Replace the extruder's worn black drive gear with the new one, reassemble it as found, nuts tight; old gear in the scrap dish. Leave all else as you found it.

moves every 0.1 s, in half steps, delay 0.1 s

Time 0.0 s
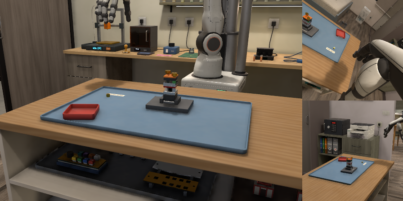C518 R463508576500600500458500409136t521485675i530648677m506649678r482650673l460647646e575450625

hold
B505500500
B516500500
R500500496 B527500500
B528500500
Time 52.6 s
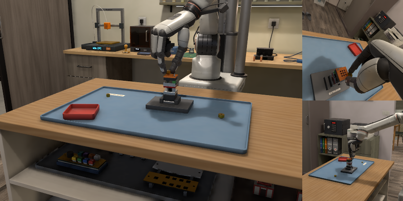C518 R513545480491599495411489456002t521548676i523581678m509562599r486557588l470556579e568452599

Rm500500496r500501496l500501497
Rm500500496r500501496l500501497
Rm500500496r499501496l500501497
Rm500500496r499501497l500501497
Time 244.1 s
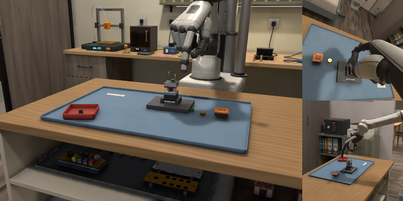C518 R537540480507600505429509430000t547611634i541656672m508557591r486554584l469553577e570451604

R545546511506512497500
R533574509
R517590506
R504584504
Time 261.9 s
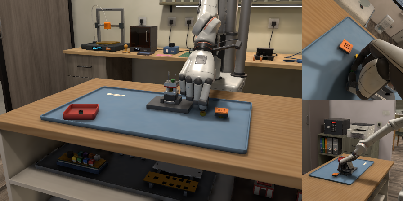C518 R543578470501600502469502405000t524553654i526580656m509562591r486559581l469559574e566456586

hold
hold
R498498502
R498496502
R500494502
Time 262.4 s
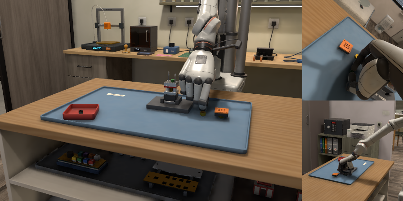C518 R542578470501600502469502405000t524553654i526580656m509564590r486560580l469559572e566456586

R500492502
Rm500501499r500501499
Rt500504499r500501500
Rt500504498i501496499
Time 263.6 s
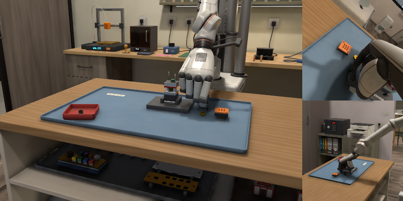C518 R542576470501600502469502405000t525554653i526579656m509562595r486559584l470557576e566456587

Rt500501500i500498500
Rl500500501
Rm500500501r500500501
Rt500502500
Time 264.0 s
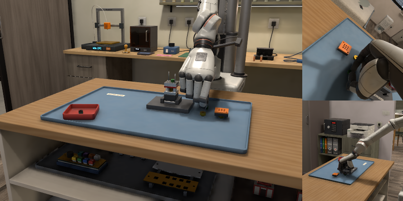C518 R542576470501600502469502405000t525554654i526579657m509562595r486559585l469557577e566455588

hold
Rt500501500i500499500m500500499r500500499
Rt500499500i500501500
Rt500498500
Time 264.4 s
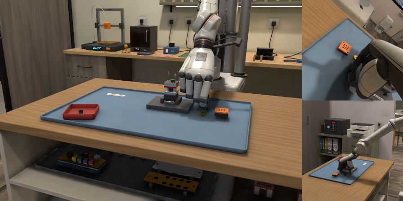C518 R542576470501600502469502405000t524555654i526579657m509562595r486559585l469557578e566455588

Rt500497500i500503500
Rt500492500i499508500m500500503r500500503l500500502
Rt500494500m500498505r499501504l501498504
Rm500498506r499501505l501499505
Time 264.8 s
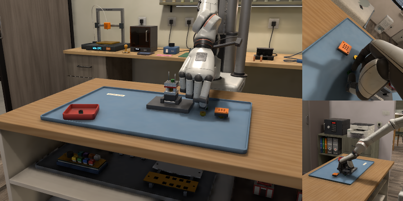C518 R542576470501600502469502405003t524549654i525585657m509562597r486559587l469557579e566455588

Rt500499500m500499505r500500503l501499504
Rr500500502
Rm499501503r500499502l500500502
hold
Rm500501502
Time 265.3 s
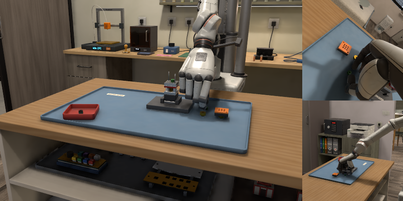C518 R542576470501600502469502405006t524547654i525588657m509560603r486559591l470555584e566455587

Rr500499501l501500500
Rm500501501r500499501
Rr500499501
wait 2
R502500502
R504502502
R506502501
R506502499
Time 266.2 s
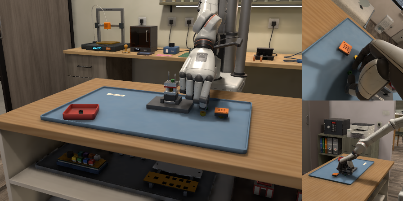C518 R543576470501600502469502405007t524547654i525588657m509561605r486557593l470555585e566456587

hold
hold
hold
Rt500505500i500494499
hold
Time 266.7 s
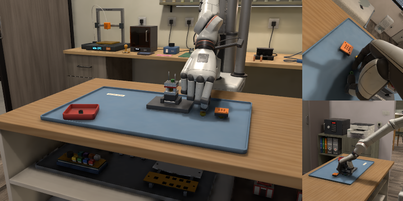C518 R544577469501600502469502405007t524547654i525588657m509561605r486557593l470555585e566456587

Ri501495500
Rt500502500i501495500
Rt500502500i501495500
Rt500503500i500495500
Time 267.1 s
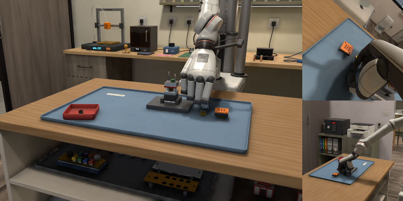C518 R544577469501600502469502405000t524551655i526582657m509561605r486557593l470555585e566456587

Rt500504500i500495500
Rt500500499i500499499
Rt501501498i501498498m500500498r500500498l500500498
Rm500500496r500500496l501500496
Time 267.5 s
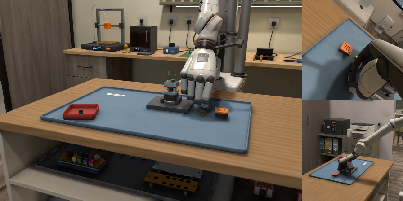C518 R544577469501600502469502405000t524552655i526578657m509562605r486557593l470555584e566456587

Rt500503499i500497499m500500495r500500496
Rm500500496r500501496l501501497
Rm500500496r500501497l500501497
hold
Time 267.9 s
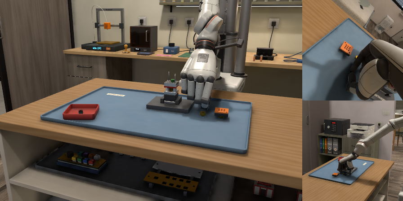C518 R544577469501600502469502405000t524552655i526578657m509562599r486558588l470556580e566456587

hold
hold
R500496502
hold
R500494502
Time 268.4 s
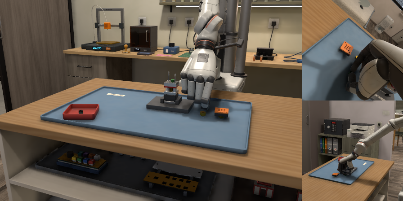C518 R544577469501600502469502405000t524552655i526578657m509562597r486558587l470557578e566456587

R498492502
R498492502
R500494502
R500496502
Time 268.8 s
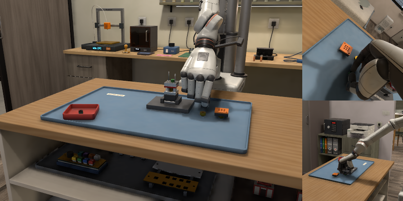C518 R544576469501600502469502405000t524552655i526578657m509562597r486558587l470557578e566455588

hold
hold
R500488502
R500476502
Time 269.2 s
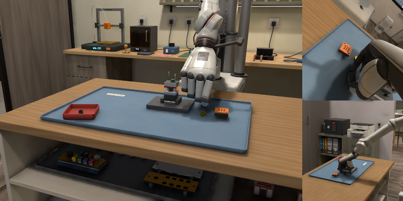C518 R544575469501600502469502405000t524552655i526578657m509562597r486558587l470557578e566455588

R498458502500508500500
R498440502500516500500
R496424502500524502500
R490416505500532502500
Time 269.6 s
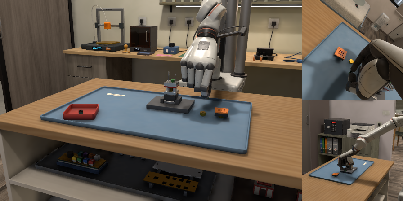C518 R544565470501600501461502408000t524552655i526578657m509562597r486558587l470557578e567454592

R481414508500536500500
R471420513502536500500
R458430517502534502500
R444444522502536502500
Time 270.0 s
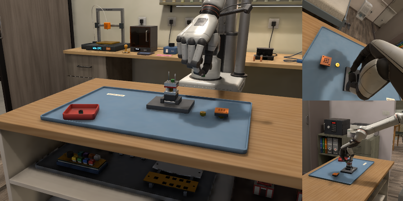C518 R539547471502600500438501421000t524552655i526578657m509562597r486558587l470557578e569452598

R430466526502536500500
R421486529502536500500
R421502531502536502500
R423510530502534502500
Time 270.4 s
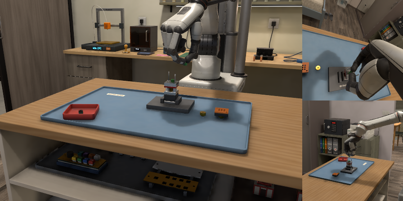C518 R526541476502600500421502438000t524552655i526578657m509562597r486558587l470557578e568452599

R442518522502526502500
R465522514502518502500
R487516507
R496506504500502502500
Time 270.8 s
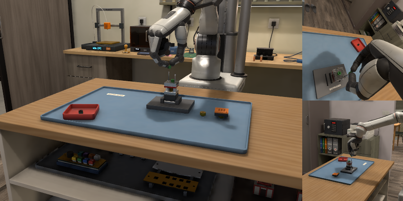C518 R513544481503600501411503455000t524552655i526578657m509562597r486558587l470557578e566453597

hold
R500498502500500502500
hold
hold
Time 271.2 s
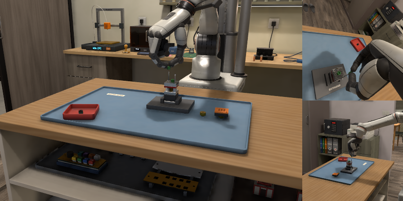C518 R513545481501600501410502456000t524552655i526578657m509562597r486558587l470557578e566453596

hold
R502502500
R502504500
R502504502
R500504502
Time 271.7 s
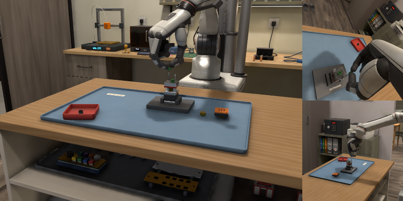C518 R513546481501600501410502456000t524552655i526578657m509562597r486558587l470557578e566453596

hold
R498502502
hold
R500502502
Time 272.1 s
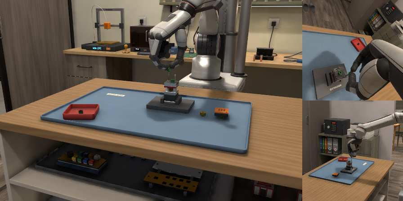C518 R513547481501600501410501456000t524552655i526578657m509562597r486558587l470557578e566453596

R500502502
R500504502
R500504502
R500504502
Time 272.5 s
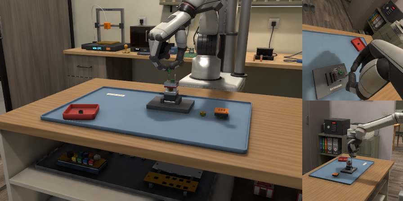C518 R513547481501600501410502456000t524552655i526578657m509562597r486558587l470557578e566453595

R500502502
hold
hold
R498500502
R498504502
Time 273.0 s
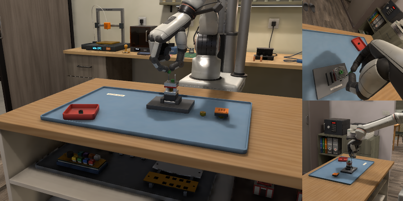C518 R513548481501600501410501456000t524552655i526578657m509562597r486558587l470557578e566453595

R500508502
R500508502
R500508502
R500510504
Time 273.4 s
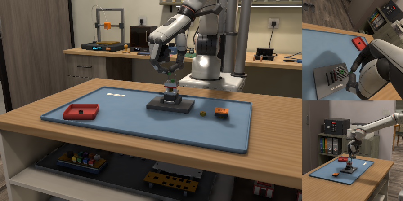C518 R513550481501600501410502456000t524552655i526578657m509562597r486558587l470557578e566453595

R500510502
R500508502
R500508502
R500508502
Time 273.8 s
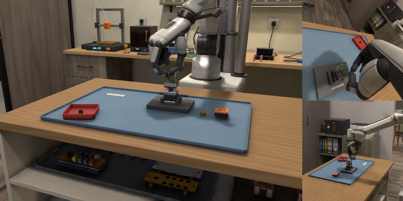C518 R513552481501600501410502456000t524552655i526578657m509562597r486558587l470557578e566454594

R500508502
R500504502
hold
hold
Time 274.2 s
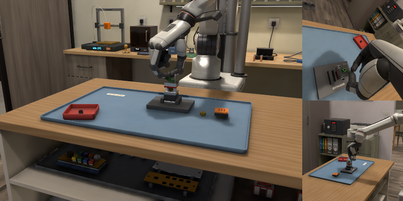C518 R513554481501600501410502456000t524552655i526578657m509562597r486558587l470557578e566454593

Ri501498499r500501499
Rt500501500i500499500r500500499
Rt500499500i500501500r500499500
Rt500498500r500500501
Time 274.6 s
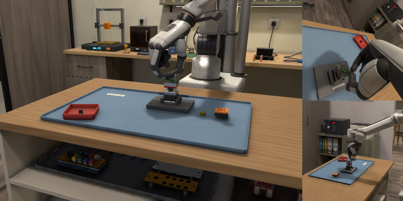C518 R513554481501600501410502456000t524552655i526578657m509562597r486558586l470557578e566454593

Rt500497500i500503500
Rt500493500i499508500m500500503r500500503l500500502
Rt501495500i499508500
Rm500500503r500500503l500500502
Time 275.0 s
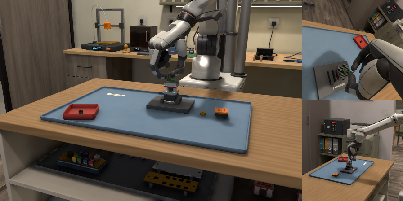C518 R513554481501600501410502456004t524547655i526584657m509562599r486558589l469556579e566454593

Rm500500503r500500503l500500502
Rm500500503r500500503l500500502
Rm500500503r500500503l500500502
Rt500501500m500500503l501500502
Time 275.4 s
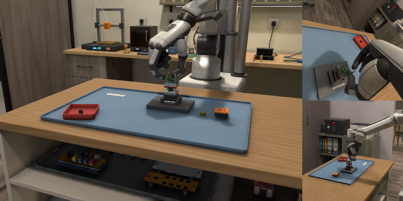C518 R513554481501600501410502456008t525545655i525587657m509561603r486557593l469556582e566454593

hold
Rl501499501
Rl500499501
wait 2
R500498500
R504498498
R508498495
R507498493
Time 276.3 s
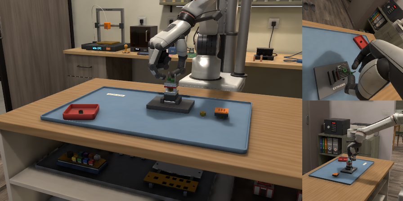C518 R513554480501600501410502456007t525546655i525587657m509561605r486557594l469555584e566454593

R505498493
R505500493
R505498491
R505498491
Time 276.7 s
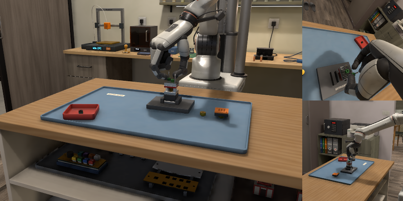C518 R515554479501600501410502456007t525546655i525587657m509561605r486557594l469555584e566454592

R505498491
R505500493
R504502496
R502506498
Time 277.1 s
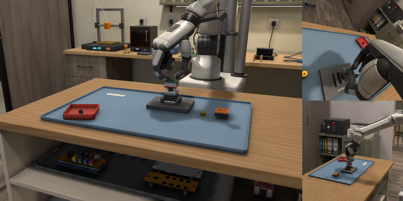C518 R516554476501600501410502456007t525546655i525587657m509561605r486557594l469555584e566455590

R500508500
R500510502
R500498502
hold
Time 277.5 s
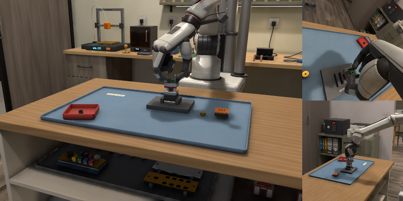C518 R516556475501600501410501456007t525546655i525587657m509561604r486557594l469555584e566455589

Rm499501501
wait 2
Rm500500501
hold
R498496502
R500492502
R500490502
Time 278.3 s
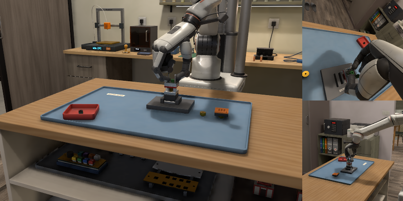C518 R516556476501600501410502456007t525546655i525587657m509562606r486557594l469555584e566455589

hold
hold
R500498502i500499500
Rt499505500i500495500
hold
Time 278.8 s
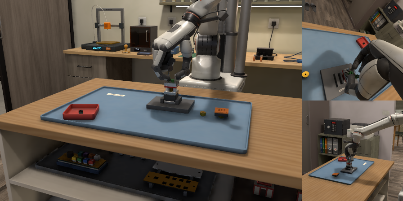C518 R516554475501600501410502456007t525546655i525587657m509562606r486557594l469555584e566455589

Rt500504500i500494500
Rt500503500i500494500
Ri501494500
Rt500503500i501494499
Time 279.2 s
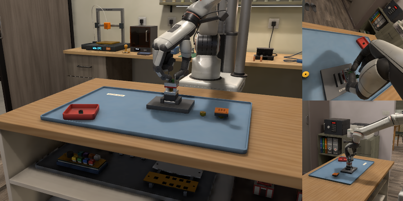C518 R516554475501600501410502456000t524552655i526580658m509562606r486557594l469555584e566455589

Rt500504500i501494499
Rt500501499i500498499m500500499
Rt501502498i500498498m500500496r499500497l501501498
Rm500500495r500500496l501501496
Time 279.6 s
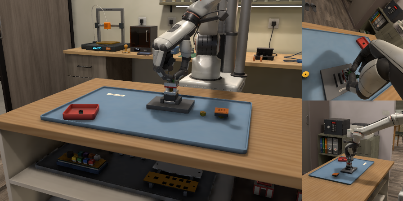C518 R516554475501600501410502456000t524553655i526577658m509562605r486557594l469555584e566455589

Rt501504498i501496498m500500495r500500496
Rm500500496r500500496l500500497
hold
Ri500496499m500500498r500501497l500501498
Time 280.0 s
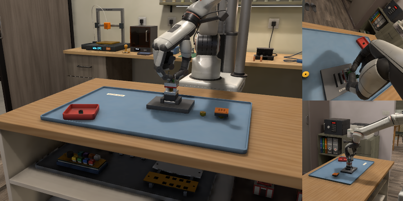C518 R516554475501600501410502456000t524552655i527577657m509562599r486557588l470556580e566455589

hold
hold
hold
hold
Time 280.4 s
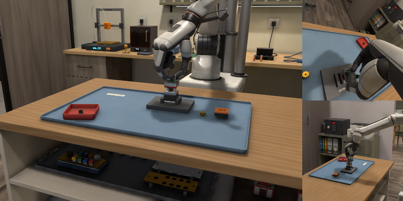C518 R516554475501600501410501456000t524552655i526577658m509562597r486558586l469557578e566455589

R500498502
R500496502
R500494502
R500492502
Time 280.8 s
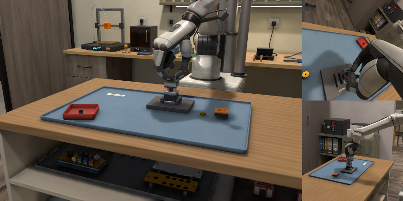C518 R517554475501600501410502456000t524552655i526577658m509562597r486558586l469557578e566455589

R500492502
hold
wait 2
R498500502
R498504502
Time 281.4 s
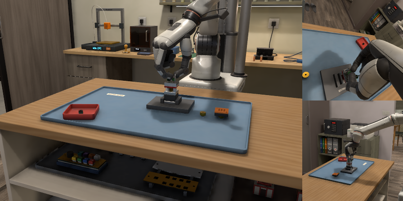C518 R517553475501600501410502456000t524552655i526577658m509562597r486558586l469557578e566455590

R500506502
R500504502
hold
R500500504
